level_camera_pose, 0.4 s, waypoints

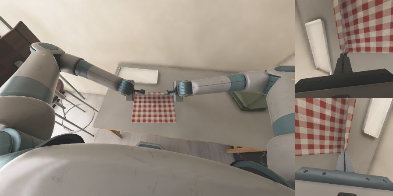R 190 625 427, 0 87 48, 2 -48 87, 2. L -108 625 435, 1 87 49, -2 49 -87, 2. Base. Head 8 58. Camera 696, 0 85 53, 100 0 0
R548656357500587548502452587002 L473656359501587549498549413002 B500500500 E500500

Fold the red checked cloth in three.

R548659349501579562502438579000 L473659351501579561499561421001
